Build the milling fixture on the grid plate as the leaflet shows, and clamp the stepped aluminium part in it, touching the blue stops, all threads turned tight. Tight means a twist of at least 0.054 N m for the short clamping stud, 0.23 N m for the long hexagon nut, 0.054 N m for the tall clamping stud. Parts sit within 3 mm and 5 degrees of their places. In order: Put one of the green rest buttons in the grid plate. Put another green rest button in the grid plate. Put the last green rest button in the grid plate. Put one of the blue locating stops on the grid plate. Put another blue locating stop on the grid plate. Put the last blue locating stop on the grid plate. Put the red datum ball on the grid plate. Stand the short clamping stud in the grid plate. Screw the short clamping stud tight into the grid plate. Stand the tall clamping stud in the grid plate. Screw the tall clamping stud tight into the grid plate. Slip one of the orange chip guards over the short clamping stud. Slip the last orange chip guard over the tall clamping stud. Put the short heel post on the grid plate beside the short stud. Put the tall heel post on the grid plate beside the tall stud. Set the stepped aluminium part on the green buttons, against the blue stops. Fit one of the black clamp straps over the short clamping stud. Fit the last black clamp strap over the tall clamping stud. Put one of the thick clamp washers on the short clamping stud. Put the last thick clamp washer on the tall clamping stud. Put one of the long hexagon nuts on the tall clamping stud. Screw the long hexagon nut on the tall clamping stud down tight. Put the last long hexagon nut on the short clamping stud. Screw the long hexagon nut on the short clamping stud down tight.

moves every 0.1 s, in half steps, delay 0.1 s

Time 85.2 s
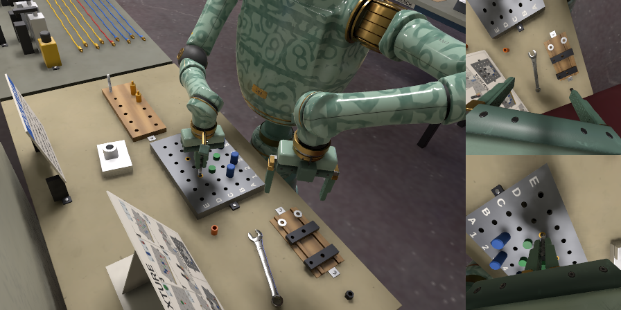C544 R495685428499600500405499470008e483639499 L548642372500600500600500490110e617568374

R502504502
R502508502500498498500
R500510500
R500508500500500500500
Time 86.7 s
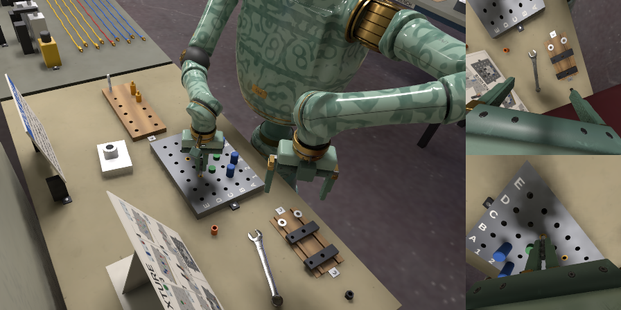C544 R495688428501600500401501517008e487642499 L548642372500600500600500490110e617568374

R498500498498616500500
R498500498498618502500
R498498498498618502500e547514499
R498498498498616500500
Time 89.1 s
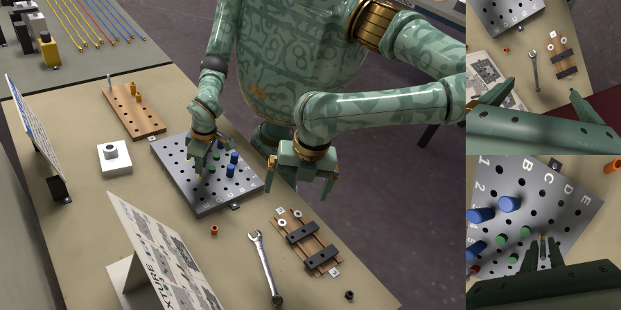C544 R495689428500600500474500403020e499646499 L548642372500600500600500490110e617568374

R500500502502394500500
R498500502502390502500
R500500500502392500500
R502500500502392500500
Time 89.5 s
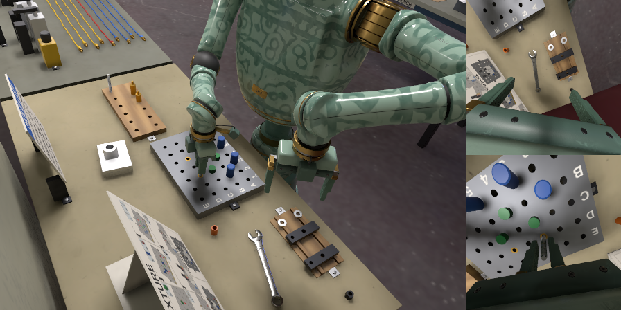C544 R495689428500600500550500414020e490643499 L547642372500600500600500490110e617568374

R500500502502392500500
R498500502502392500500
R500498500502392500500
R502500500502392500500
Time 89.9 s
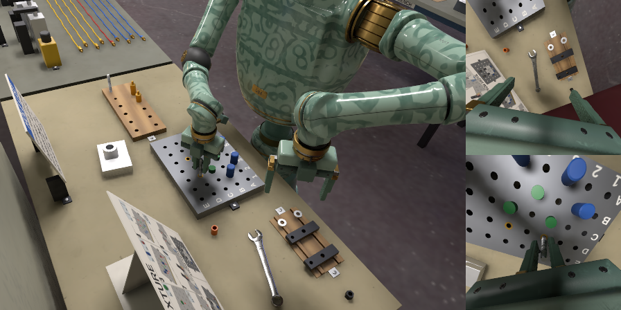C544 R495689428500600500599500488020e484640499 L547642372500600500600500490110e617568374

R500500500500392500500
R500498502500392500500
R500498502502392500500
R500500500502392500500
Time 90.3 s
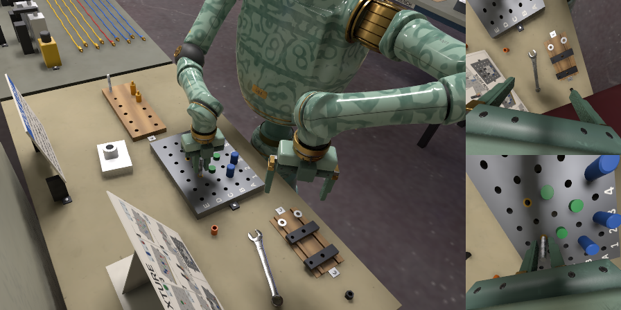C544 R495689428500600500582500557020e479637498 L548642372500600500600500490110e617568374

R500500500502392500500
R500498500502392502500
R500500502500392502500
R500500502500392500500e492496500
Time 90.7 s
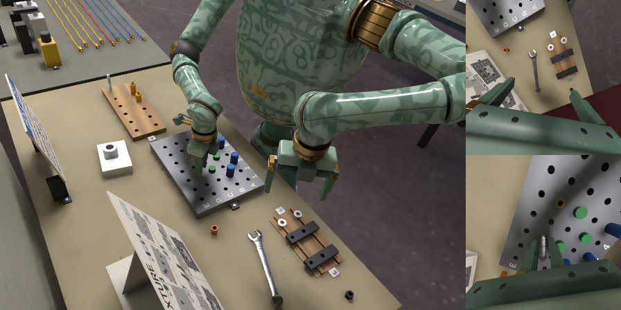C544 R495689428500600500514500599020e475634497 L548642372500600500600500490110e617568374

R500500502502392500500
R500498500502392500500
R500498500502392500500
R500500500500392500500
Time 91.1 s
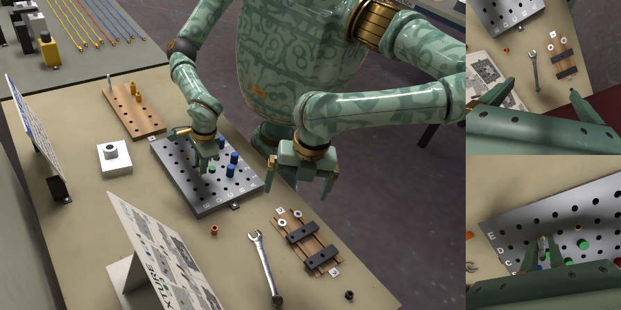C544 R495689428500600500437500578020e473632497 L548642372500600500600500490110e617568374

R500500502500392500500
R500498502502398500480
R500500500502434500500
R500500500500476500500
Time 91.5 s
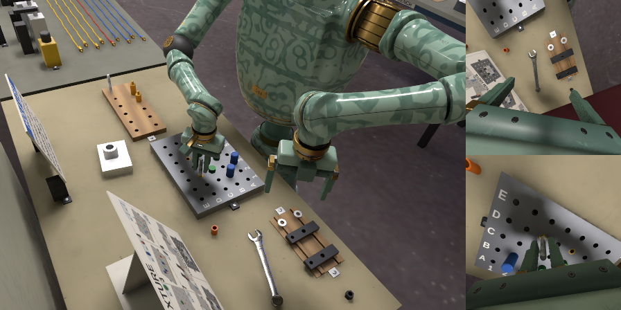C544 R495689428500600501401500513009e472630496 L548642372500600500600500490110e617568374

R500500500498496500500
hold
hold
hold
hold
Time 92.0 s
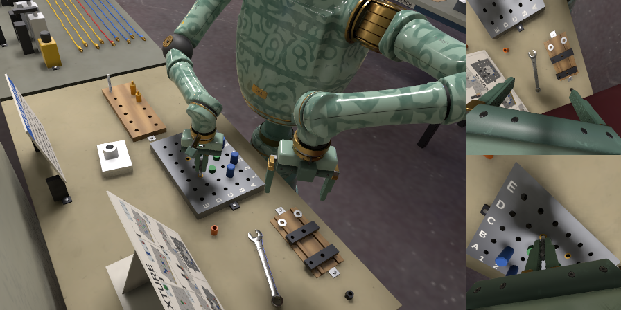C544 R495689428501600500400501508008e472631496 L548642372500600500600500490110e617568374

R500500500498550502500e509508502
R500500500498598502500
R498500500498614500500
R498500500498618500500
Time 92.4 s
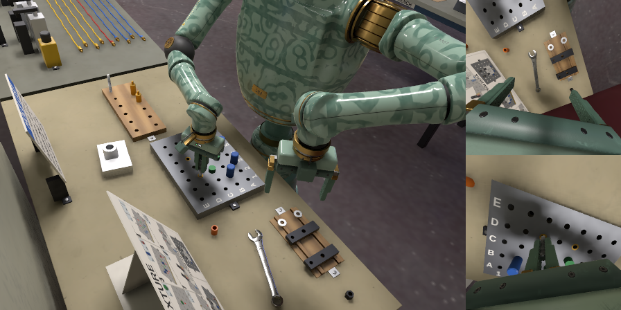C544 R496689428501600500421501562008e473632497 L548642372500600500600500490110e617568374

R498498500498618502500
R498498500498616502500
R498498500498618502500
R496498501498618502500e515516505
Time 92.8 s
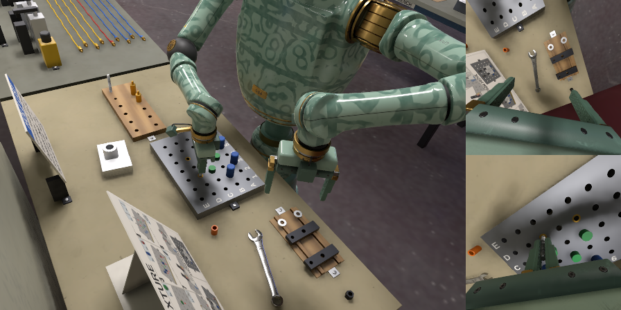C544 R496689428501600500499500600008e475634497 L548642371500600500600500490110e617568374

R496498501498616502500
R496498503498616502500
R496498503498618502500
R496498503498618502500
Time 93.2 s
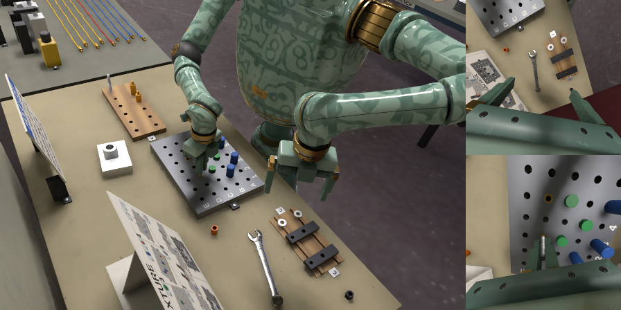C544 R496689427501600501577499564008e479637498 L548642371500600500600500490110e617568374

R496498503498618502500
R499498504498618502500
R499498504498616502500
R499498504498616502500
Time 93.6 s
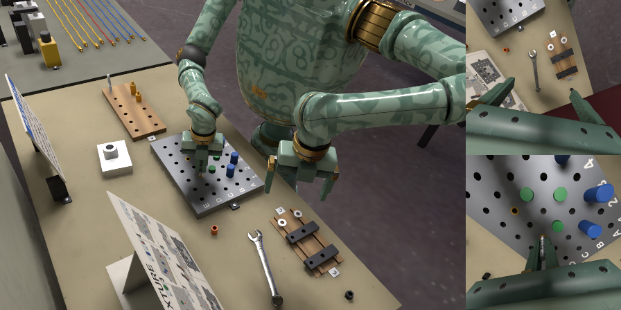C544 R495689427501600501598499480008e483640498 L547642371500600500600500490110e617568374

R499496504498616502500
R501496504498618502500 L500498502
R500496502496618503500
R500496502496616503500
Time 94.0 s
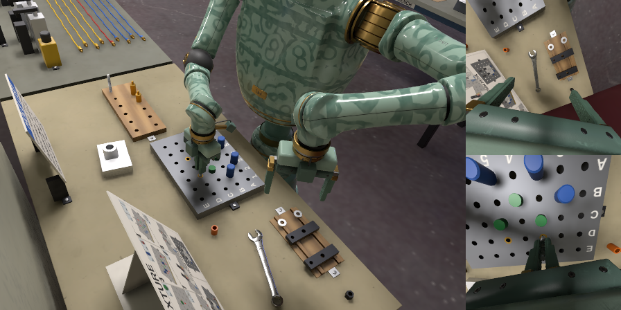C544 R495689428501600501546500411008e489643499 L547642371500600500600500490110e617568374

R500496502498616502500
R502496502498610500512
R502496500498570502500
R502496500498518502500
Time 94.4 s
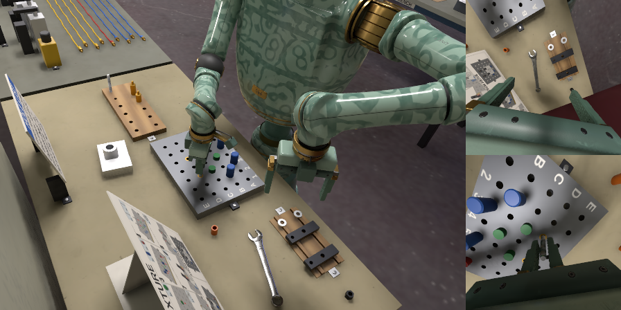C544 R495689428501600500474501403020e498645499 L547642372500600500600500490110e617568374

R500498500500460502500
R500500502500414500500
R498500502502394500500
R500500502502390500500
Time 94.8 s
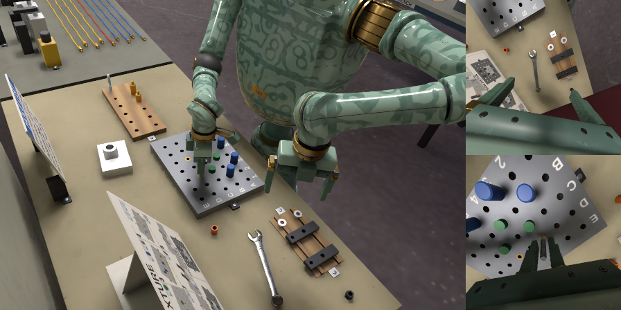C544 R495689428500600500525500403020e492644499 L547642372500600500600500490110e617568374

R500500500502390500500
R500500500502390500500
R500500502502390500500
R500500502500392500500
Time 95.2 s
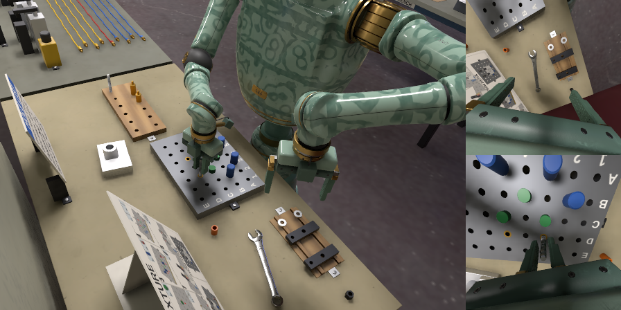C544 R495689428500600500593500464020e485641499 L547642371500600500600500490110e617568374

R500498500500392500500
R500498500502390502500
R502500502502390500500
R500500502502392500500
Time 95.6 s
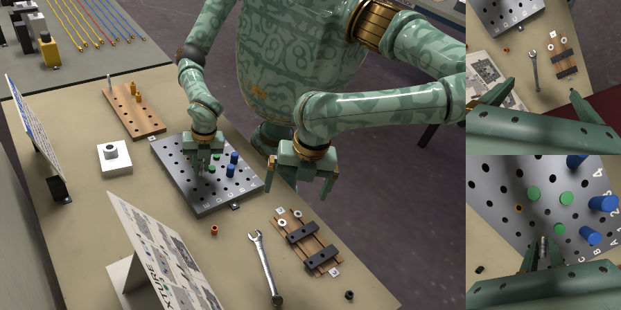C544 R495689428500600500594500535020e480638498 L548642371500600500600500490110e617568374

R500500502502392500500
R500500500502392500500
R500500500500390500500
R500498500500390500500
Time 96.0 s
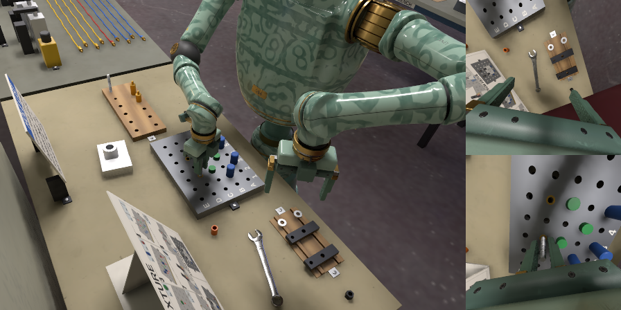C544 R495689428500600500538500593020e476635498 L547642371500600500600500490110e617568374

R498498502500392502500
R500500502502390502500
R500500500502390500500
R500498500502392500500e496494499
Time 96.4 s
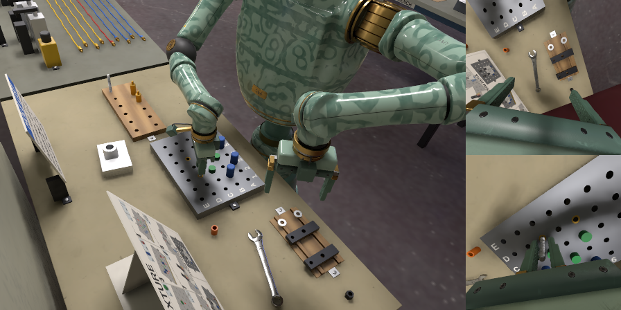C544 R495689428500600500457500590020e474633497 L547642372500600500600500490110e617568374

R500498502500392500500
R502500502500390500500
R500500500502390500500
R498498500502398500480
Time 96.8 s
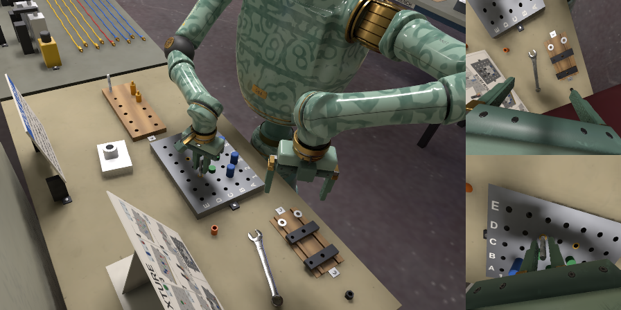C544 R495689428500600500404500529020e472631496 L547642372500600500600500490110e617568374

R500498500500436500500
R500500502500476500500
hold
hold
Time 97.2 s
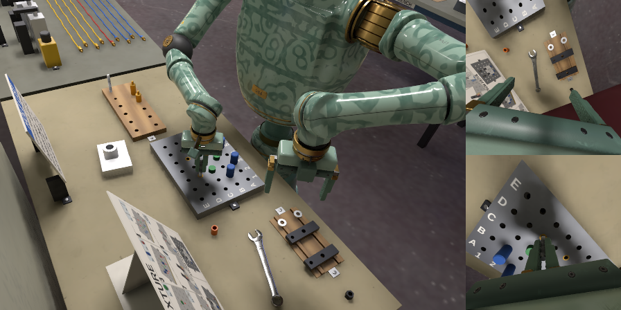C544 R495689428501600500400501500008e471630496 L548642371500600500600500490110e617568374

hold
hold
R500500500498546502500
R500500500498592502500
R500500500498608500500e511512504
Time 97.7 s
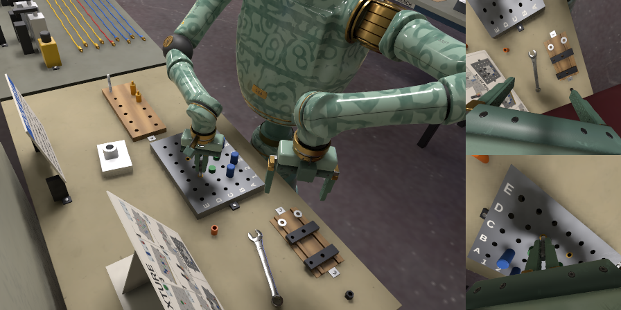C544 R496689428501600500406501534008e472631496 L547642371500600500600500490110e617568374

R498500500498608502500
R498500500498608502500
R498500500498610502500
R498500500498610502500
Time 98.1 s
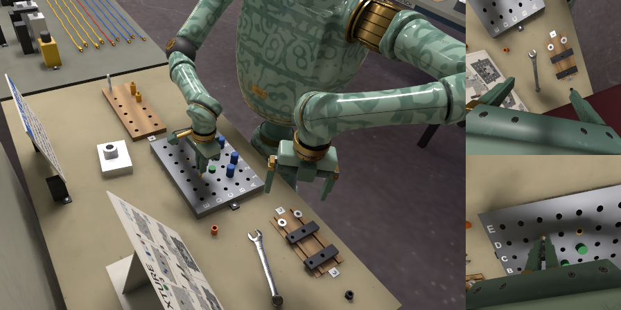C544 R496689428501600501461500592008e474633497 L548642371500600500600500490110e617568374

R498500500498608502500
R498498502498608502500
R498498502498610502500e515514505
R498498502498610502500
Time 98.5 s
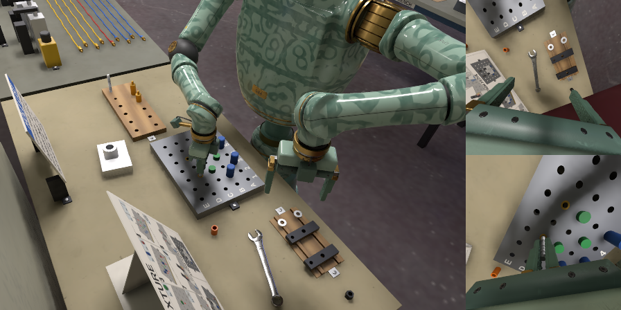C544 R496689428501600500542499591008e477635498 L548642371500600500600500490110e617568374

R498498502498608502500
R498498502498608502500
R498498502498610502500
R498498502498610500500
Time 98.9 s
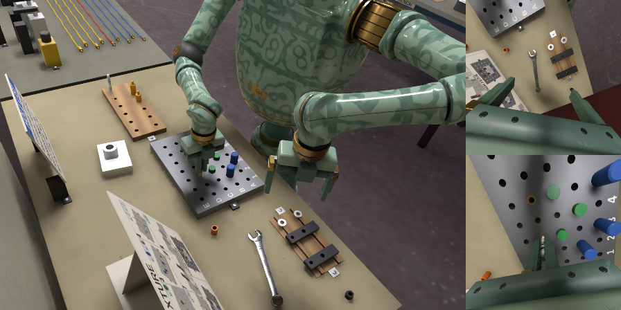C544 R496689428501600501595499530008e480638498 L547642371500600500600500490110e617568374

R498498502498608500500
R498498502498608502500
R498498502498610502500
R500498502498610502500
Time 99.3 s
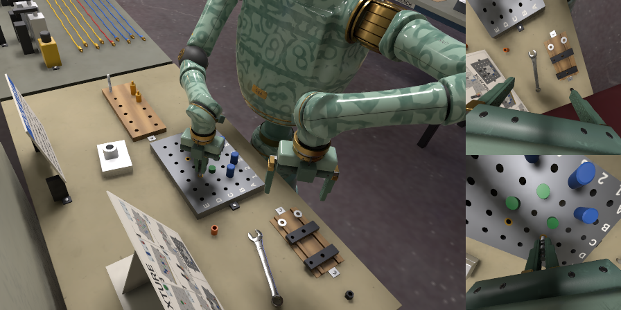C544 R495689428501600501587499450008e485640499 L547642371500600500600500490110e617568374

R500498502498608502500
R500496502496608503500
R500496502496610503500
R500496502498610502500
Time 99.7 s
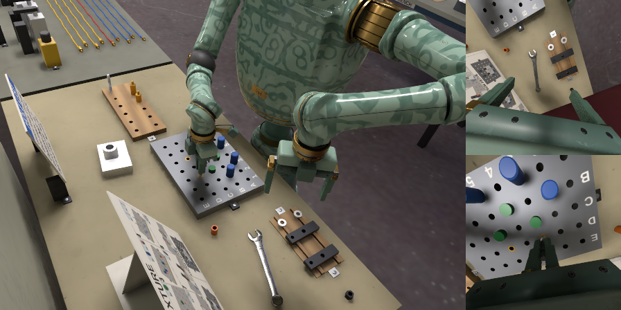C544 R495690428501600501522500402008e491644499 L547642371500600500600500490110e617568374

R500496500498602502512
R500496500498564502500
R502496500498518500500
R502500500500460500500
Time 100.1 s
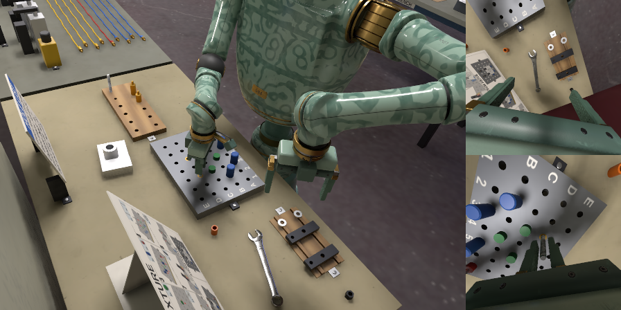C544 R495689428501600500474500403020e497645499 L548642372500600500600500490110e617568374

R500500500500412502500
R500500502500392502500
R500500502502390500500
R500500502502392500500
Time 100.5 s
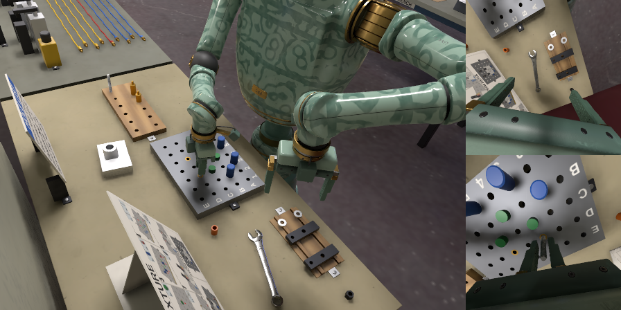C544 R495689428500600500546500411020e490643499 L547642372500600500600500490110e617568374

R500500500502392500500
R500498500502390500500
R500498502502390500500
R500500502502392500500
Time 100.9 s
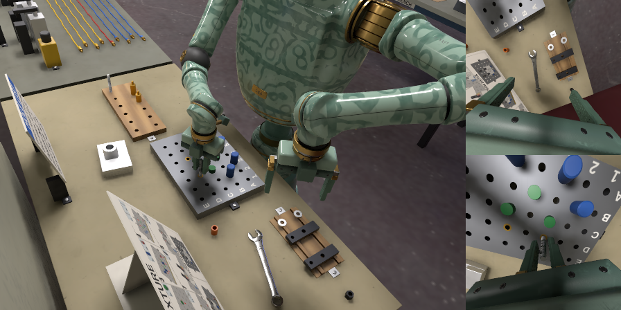C544 R495689428500600500597500474020e483640499 L547642371500600500600500490110e617568374

R500500500502392500500
R500500500502390500500
R500500502500392500500
R500498502500392500500
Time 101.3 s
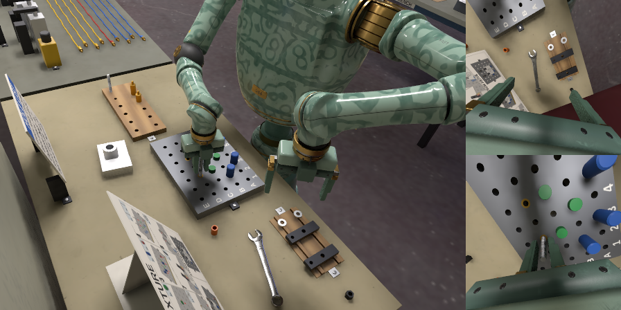C544 R495689428500600500579500562020e479637498 L547642371500600500600500490110e617568374

R500498500502390502500
R500500500502392502500
R500500502502392500500
R500498502500390500500
